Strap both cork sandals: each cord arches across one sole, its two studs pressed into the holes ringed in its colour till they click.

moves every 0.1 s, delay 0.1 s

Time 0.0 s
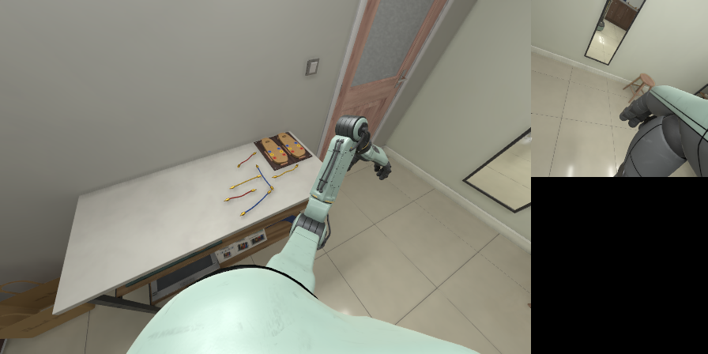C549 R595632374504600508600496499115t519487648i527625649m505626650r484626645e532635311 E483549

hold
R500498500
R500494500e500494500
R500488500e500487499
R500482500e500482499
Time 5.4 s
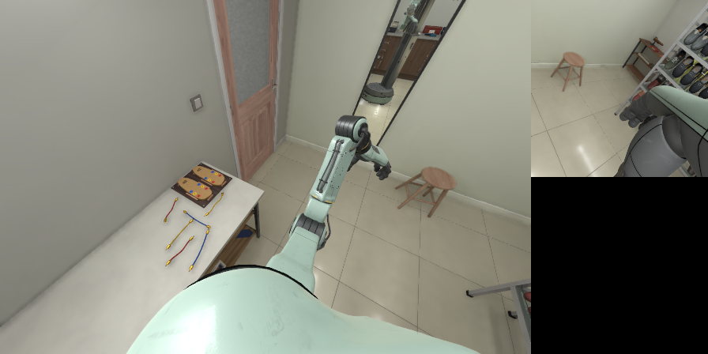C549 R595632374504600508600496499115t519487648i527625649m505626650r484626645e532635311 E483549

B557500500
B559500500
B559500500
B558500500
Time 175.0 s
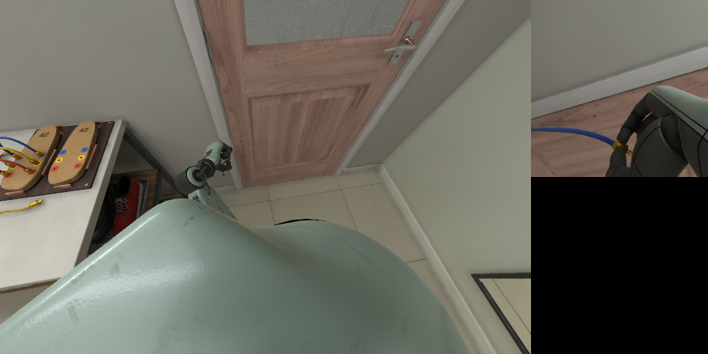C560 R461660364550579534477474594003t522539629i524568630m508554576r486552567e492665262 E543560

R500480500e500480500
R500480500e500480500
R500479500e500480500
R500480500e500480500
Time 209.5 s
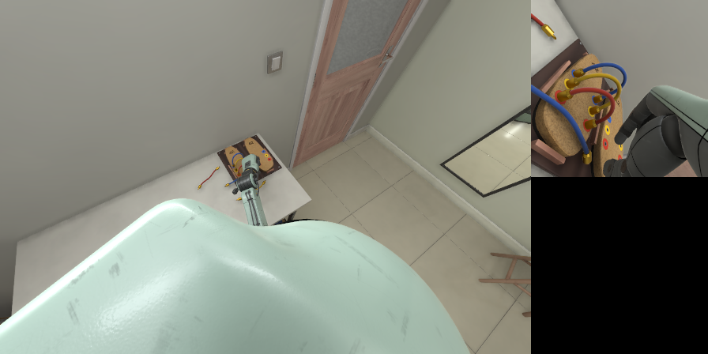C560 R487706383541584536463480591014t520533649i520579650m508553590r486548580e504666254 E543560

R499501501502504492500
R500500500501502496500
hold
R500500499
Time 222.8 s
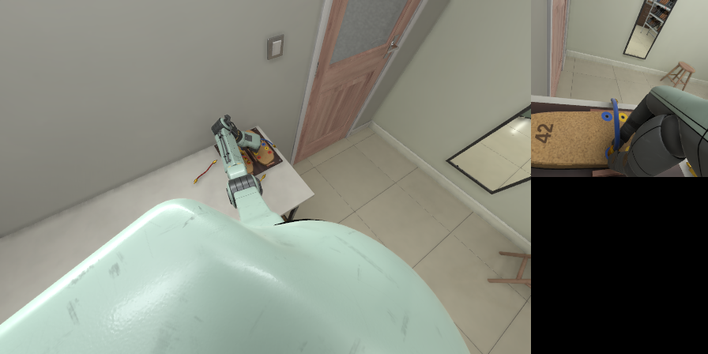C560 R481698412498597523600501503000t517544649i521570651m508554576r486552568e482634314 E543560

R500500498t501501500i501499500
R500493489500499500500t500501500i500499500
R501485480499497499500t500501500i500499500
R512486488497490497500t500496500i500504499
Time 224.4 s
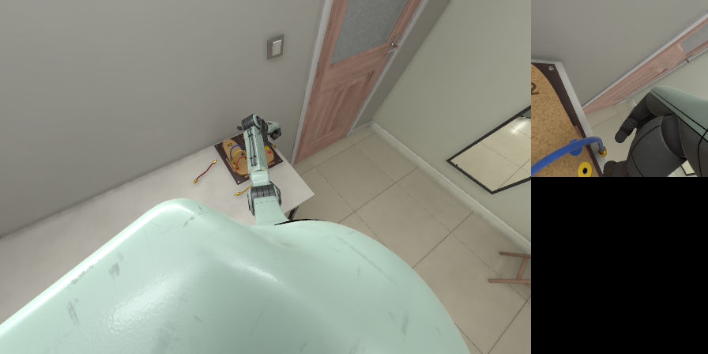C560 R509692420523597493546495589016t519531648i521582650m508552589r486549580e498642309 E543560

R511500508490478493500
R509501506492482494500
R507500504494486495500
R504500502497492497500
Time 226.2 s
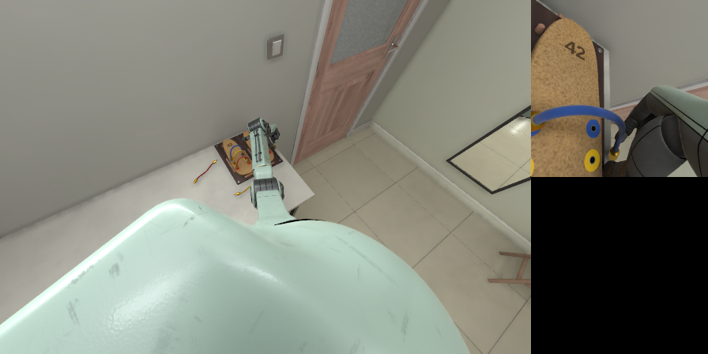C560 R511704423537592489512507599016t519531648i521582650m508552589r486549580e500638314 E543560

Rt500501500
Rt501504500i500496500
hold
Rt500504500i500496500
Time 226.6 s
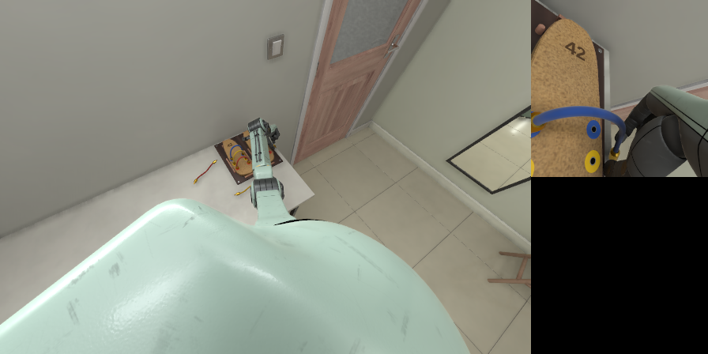C560 R511704423537592489512507599013t519534648i521580650m508552589r486549580e500638314 E543560

Rt500503500i500496500
Rt500503500i500496500
Rt500503500i500496500
Rt500503500i501496500
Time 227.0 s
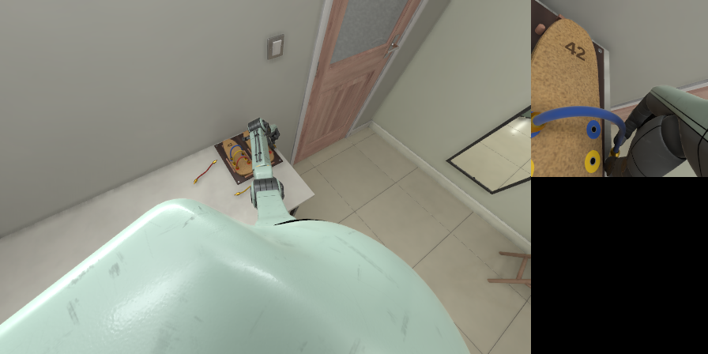C560 R511704423537592489512507599007t520538648i521575650m508552589r486549580e500638314 E543560

Rt500503500i501496500
Rt500503500i501496500
Rt500499500i500499500
Rt500506498i500494498m500500499r500500499
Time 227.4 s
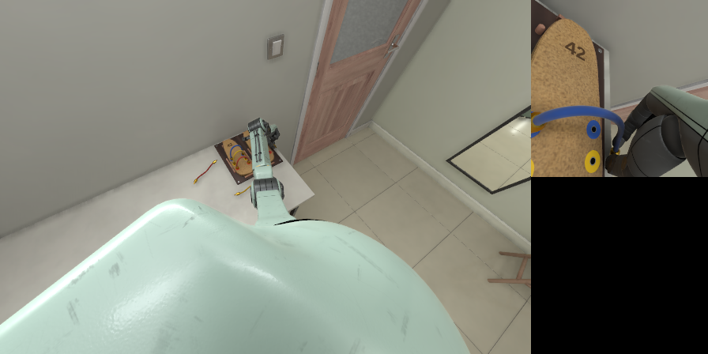C560 R511704423537592489512507599003t520540649i522571650m508552589r486549580e500638314 E543560

Rt501513496i502487495m500500496r500500496
Rt502519494i503483493
R500499499i503484494m500500496r500500496
R500497500m500500496r500500497
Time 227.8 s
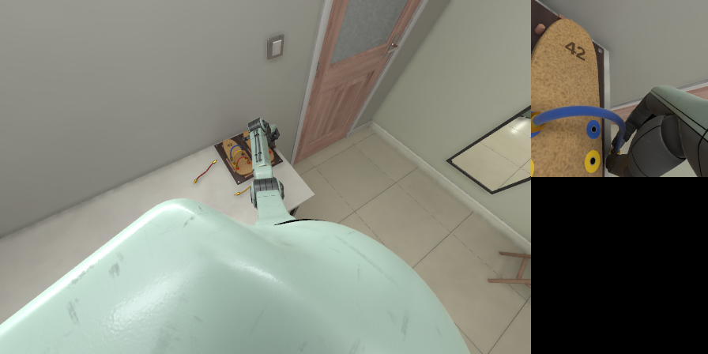C560 R511704423537592489512507599000t520541648i522569649m508552586r486549576e500638314 E543560

R499494500m500500496r500500497
R498490500i502484494m500500496r500501497
R497489500
R498493500m500500496r500501497
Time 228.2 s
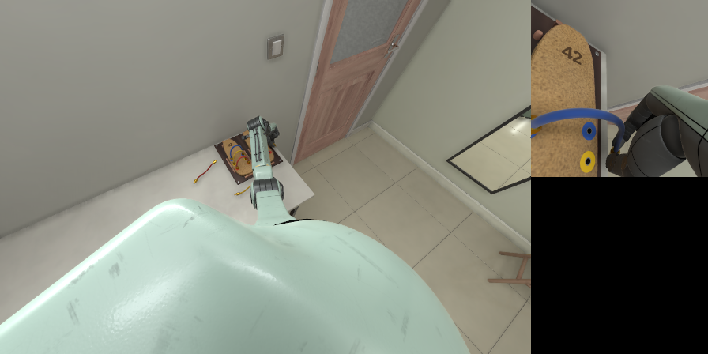C560 R510700423537592489512507599000t520541648i522569649m508553581r486549572e500639314 E543560

hold
R500500500m500501497r500501497
hold
R500498500500500501500
R500493500503502507500
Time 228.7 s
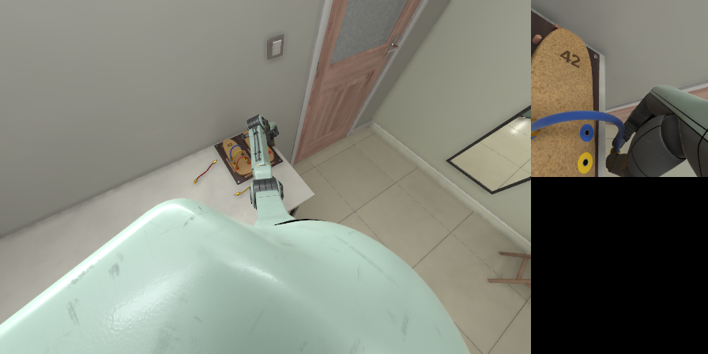C560 R510699423537592489512507599001t520541648i522569649m508553577r486551568e499638314 E543560

R500487499506503513500m500501499r500501499
R499483498507504518500
R496482499509504523500
R491485499509505525500
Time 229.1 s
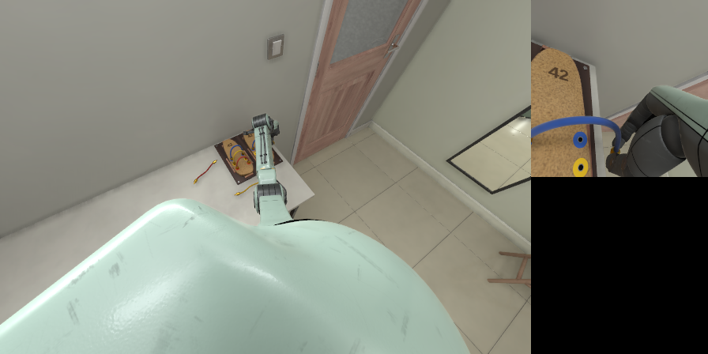C560 R509695423520598495515502599001t520541648i522569649m508554576r486552567e503642310 E543560

R486489497509505524500
R484495496509505523500
R485502495508505522500
R490507496506504518500
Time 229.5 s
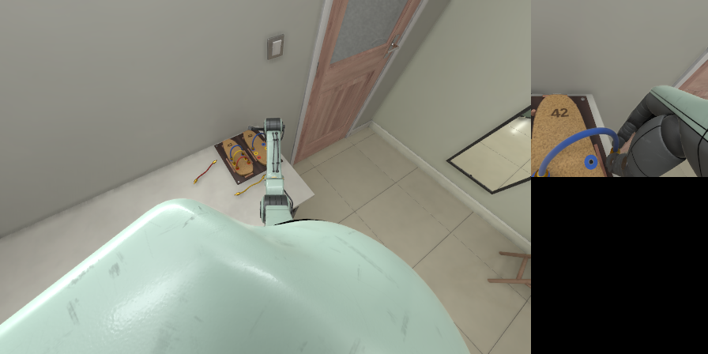C560 R501690423484598509523495597001t520541648i522569649m508555576r486552567e508648302 E543560

R495508498504503512500
R497505499502501506500
hold
R500500500500500501500
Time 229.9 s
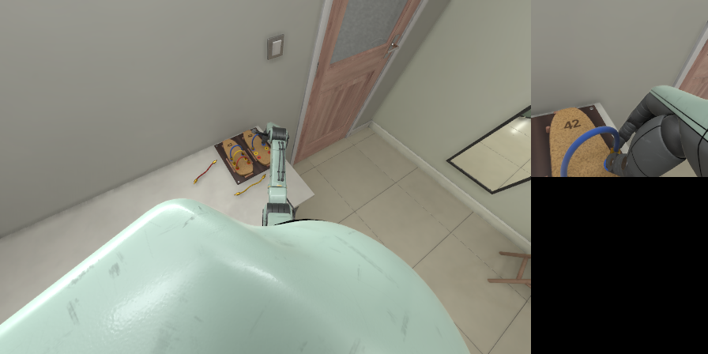C560 R497692422466593516528493596001t520541648i522569649m508555576r486552567e509652297 E543560

hold
hold
hold
hold
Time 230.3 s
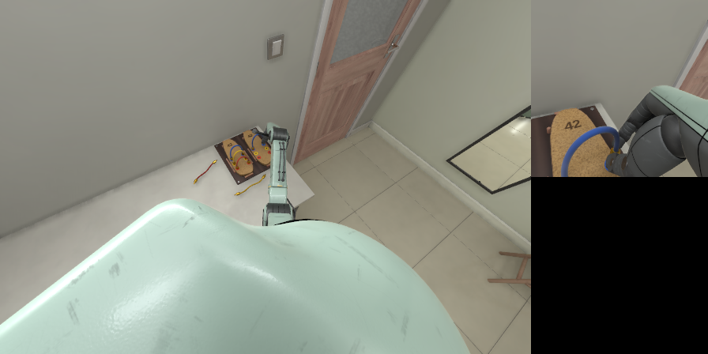C560 R497692422465592516528494596001t520541648i522569649m508555576r486552567e510652297 E543560

R500505499499500499500t503523491i504478491
R500509499497500498500t503525491i504477491
R499508499t503525490i504476490
R500505500
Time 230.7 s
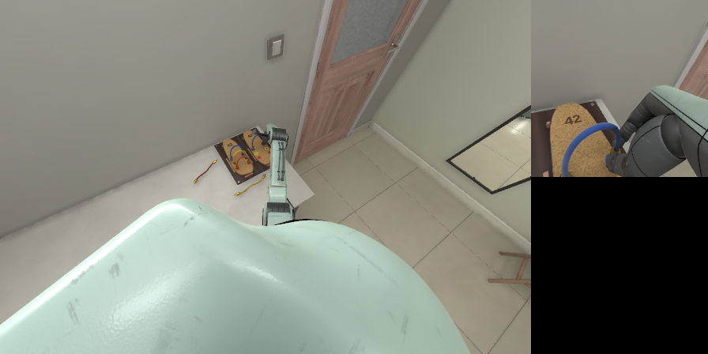C560 R497694422466593514528496596001t520542648i521570650m508555576r486552567e509651298 E543560

R500505500
R500505500
hold
hold
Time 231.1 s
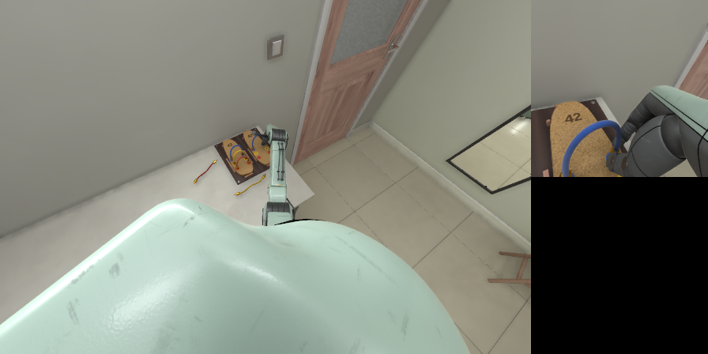C560 R497696422467593514528496596000t520543648i522570650m508555576r486552567e509651298 E543560

hold
hold
R500506499t503525490i504474489
R500509499i505474489
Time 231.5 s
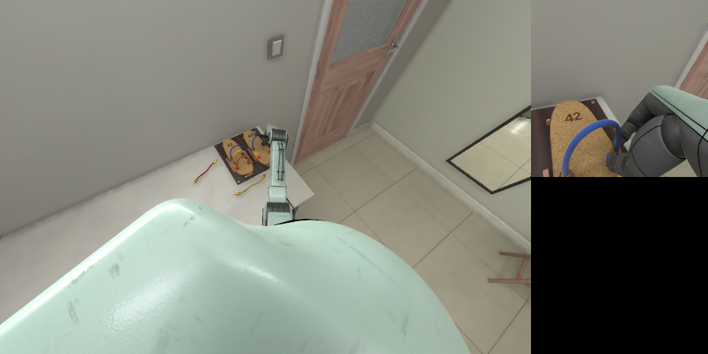C560 R497696422467593514528496596000t520543648i522570650m508555576r486552567e509651298 E543560

R500511500i501473488
R500512500t507524491
hold
hold
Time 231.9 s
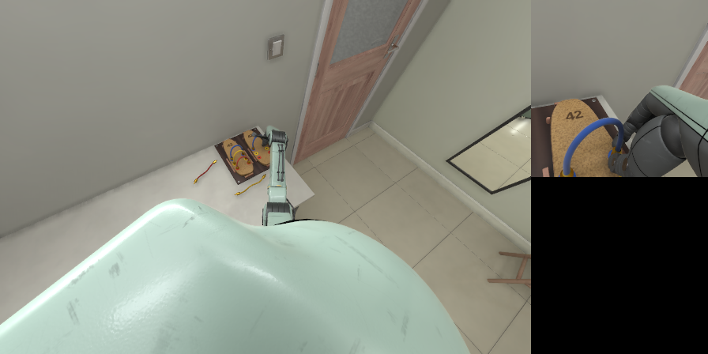C560 R497698422466593515528495596000t517543647i522569650m508555576r486552567e510651298 E543560

R500510499
hold
R500509499t506520493i503481492
R500505499t502507498i501493498
R500502500t500499500i500501500
R500501500
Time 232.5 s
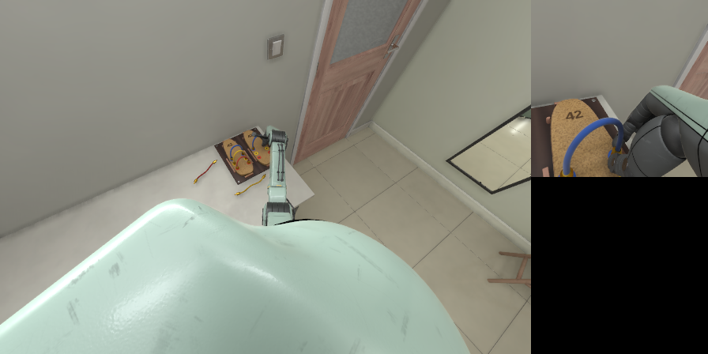C560 R497698422466593514528495596001t517542647i522570650m508555576r486552567e509651298 E543560

R502499499500500499500t500499500
R511491497501499498500i500500499
R519483491502497495500t500498500i500502500
R513486475504492490500t501496500i499505500m500498503r500499503
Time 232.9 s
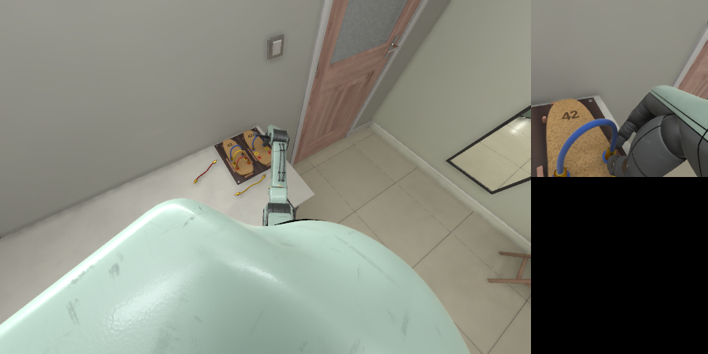C560 R501695421469594515527494596003t517540647i522571649m508555576r486552567e510652297 E543560

R501495459505488486500t501495501i499506501m500499504r500499506
R492500453506486483500t502496501m500499509r500499506
R488502456507485482500m499501506r500499507
R488503461507484481500m500500503r500499506
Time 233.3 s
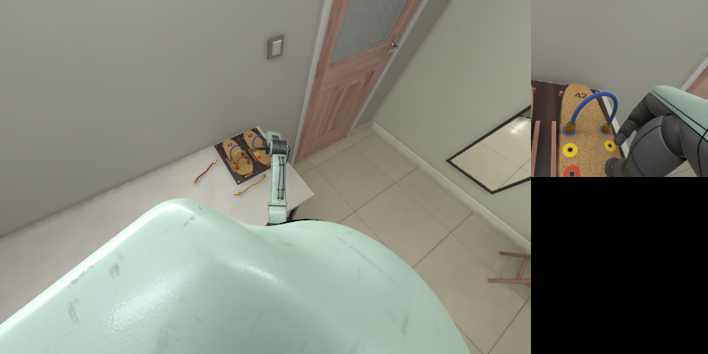C560 R502693404488597519506481598011t519535648i521577650m508553583r486550573e509659282 E543560

R490503466507483480500m500500503r500498505
R491503469507483480500m500500503
R491503471507483480500
R493503472507484480500m500500503
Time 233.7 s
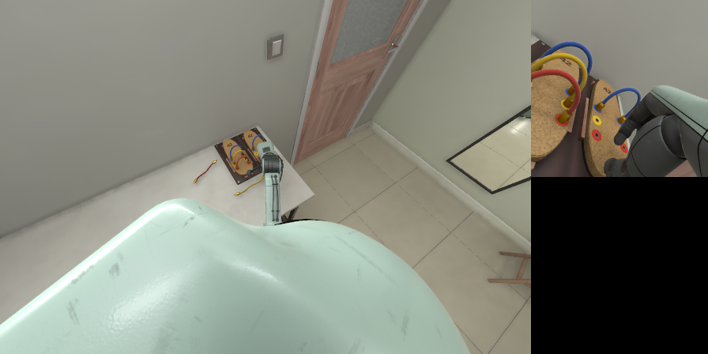C560 R498694390511595530475473593011t519535648i521577650m508553586r486548579e507664263 E543560

R493503474507484480500
R494503475507483480500
R494503476506483480500m500500501
R495503477506484479500
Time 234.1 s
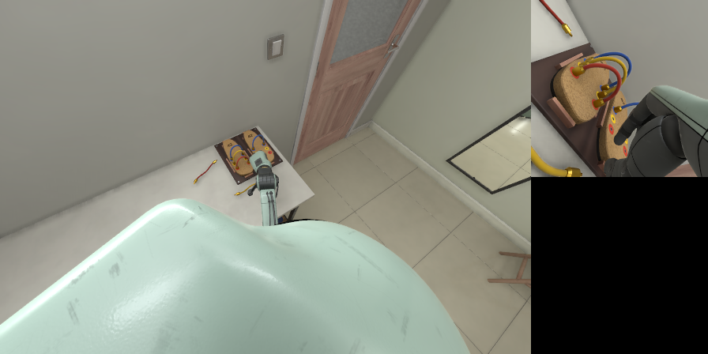C560 R496694379530584546444476580011t519535648i521577650m508553589r486548579e507666248 E543560

R495504479507484479500
R495504480506484480500
R496503481506485481500
R497502484505487485500
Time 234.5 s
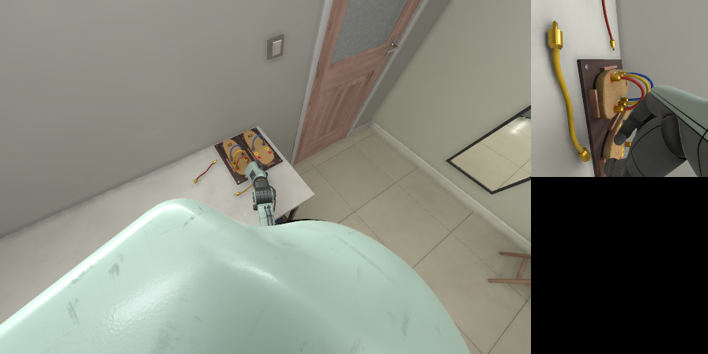C560 R494695370541566562422491561011t519535648i521577650m508553589r486548579e509666235 E543560

R498502489503491489500
R499501495502495494500
R500501499500499498500
hold
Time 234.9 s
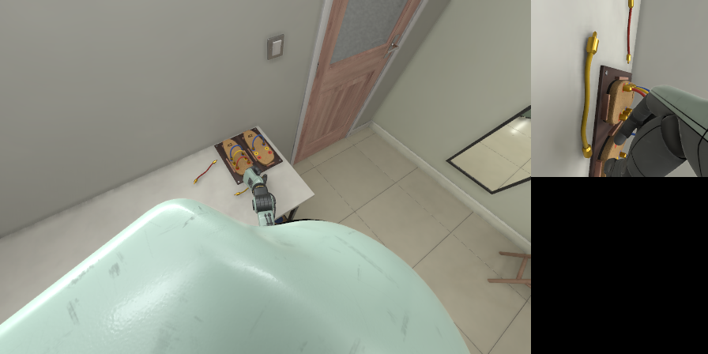C560 R494695366542557570414500551011t519535648i521577650m508553589r486548579e510665228 E543560

R500500500
R500502500
R500512501501500500500
R500521502502501499500
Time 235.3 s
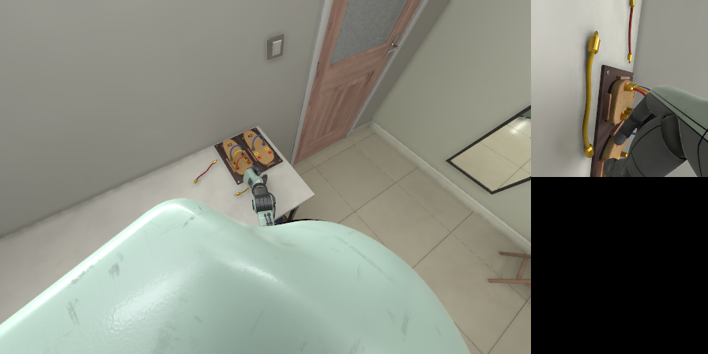C560 R494696366543557570415500552011t519535648i521577650m508553589r486548579e510665229 E543560

R501523503502501499500
R502519504
R503513504
R503508504
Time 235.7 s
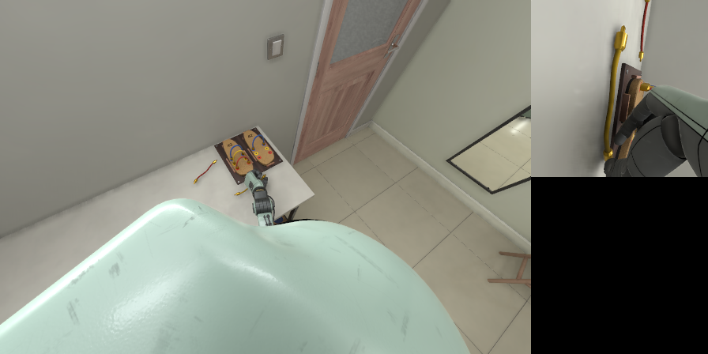C560 R495705368544555571415500553011t519535648i521577650m508553589r486548579e510665229 E543560

R502504502
R500501501
hold
Rt500501500i500498500
Rt500505500i500495500
Ri500494500
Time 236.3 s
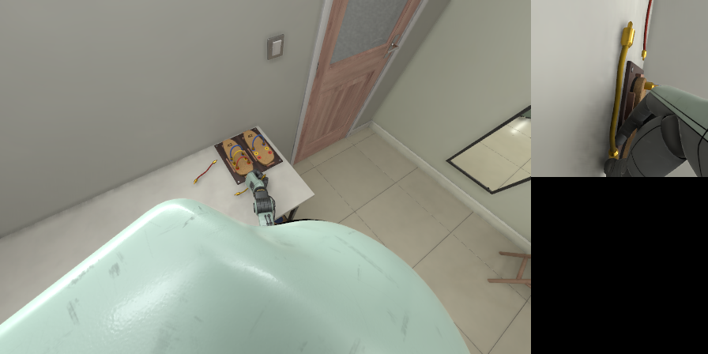C560 R495707369544555571415500553011t519535648i521577650m508553589r486548579e510665230 E543560

Rt500504500i501493500
Rt500504500i501493499
Rt500504500i501492499
Rt500499500i500497499
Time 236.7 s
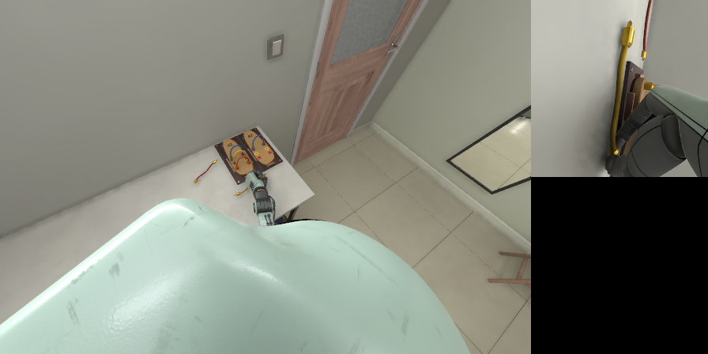C560 R495706369544555571415500553003t519540649i521571651m508553589r486548579e510665230 E543560

Rt501506498i502491497m500500499r500500499
Rt502514495i503484494m500499496r500500496
Rt502520494i503481493
Rt502518494i503481493m500500496r500500496
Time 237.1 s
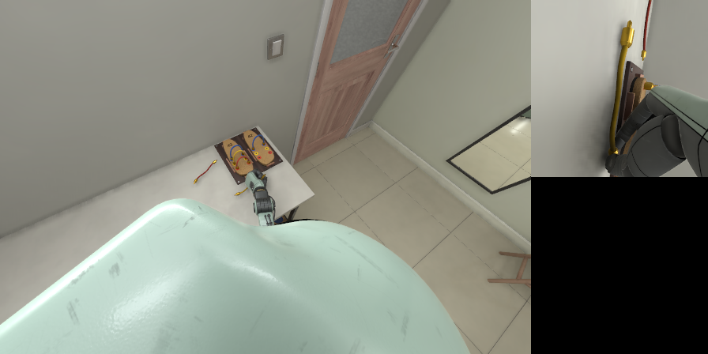C560 R495706369544555571415500553001t520541648i522569650m508553588r486548578e510665230 E543560

R501498500t502518494m500500496r500500497
R501494500m500500496r500500497
R500489500t502515495i503484494m500500496r500501497
R500487500t501509497i502490497m500500496r500501497
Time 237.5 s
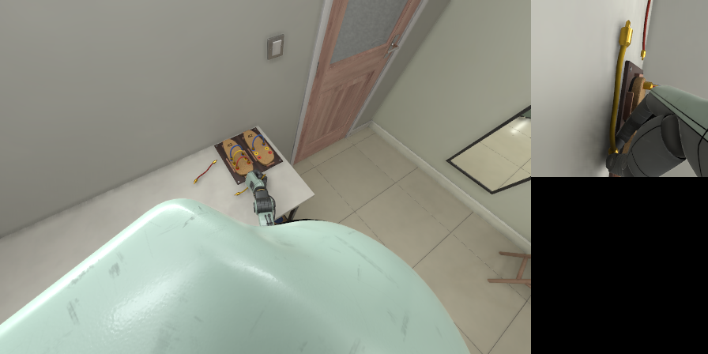C560 R495705369544555571415500553000t519541648i522569650m508552582r486548573e510665230 E543560

R500491500t501507498i501492498m500500496r500501497
Rm500500497r500501497
Rm500501497
Rr500501498
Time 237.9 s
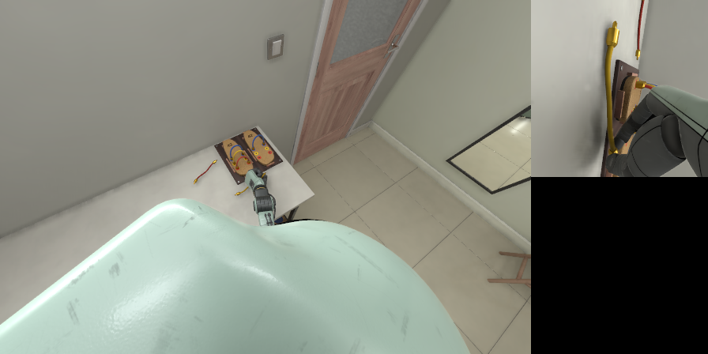C560 R495702369544556571415500553001t519541648i521569651m508553578r486550569e510665230 E543560

R500497500
R500484495500501500500
R500468491500502501500
R498458489499504502500
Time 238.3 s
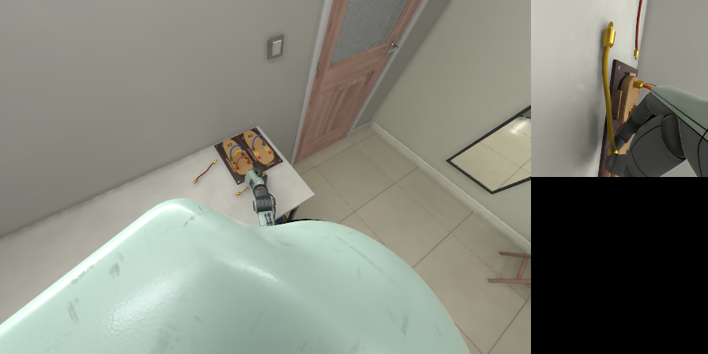C560 R495699368544556570415500553002t519541648i521569651m508554576r486551567e510665229 E543560

R495453489499505502500t502510497i502490496r500501500
R489454490499508504500t502512497i502488496
R481460493498511506500t502514496i503486495
R471477502497514506500t502516495i503485495
